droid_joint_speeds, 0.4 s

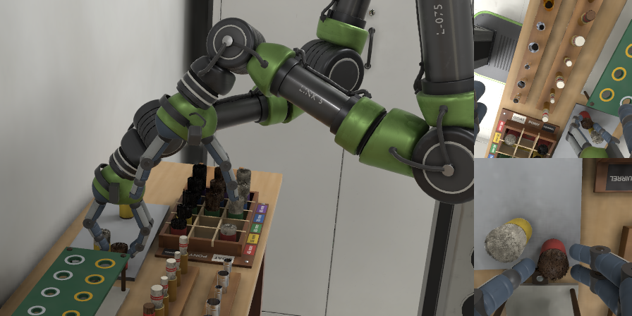R joints -38 10 75 -27 -52 -136, 497 52 54, 0 0 -100, -100 -8 0, 34, tips 0 -26 145, 12 24 146, -12 24 146. L joints -20 -22 134 -22 -79 -147, 360 162 223, 0 0 -100, 96 26 0, 126, tips 0 75 145, 12 -74 147, -12 -74 147. Torso joints 820. Base. Camera 160 1187 675, 11 -93 -36, -99 -14 5

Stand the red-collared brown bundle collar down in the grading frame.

[0.00, 0.00, 0.01, 0.00, 0.00, 0.00, 0.80, 0.000, 0.010, 0.000, 0.000, -0.010, 0.000, 0.000, -0.010, 0.000, 0.00, 0.00, 0.00, 0.00, 0.00, 0.00, 0.00, 0.000, 0.000, 0.000, 0.000, 0.000, 0.000, 0.000, 0.000, 0.000, 0.000, 0.000, 0.000, 0.000]
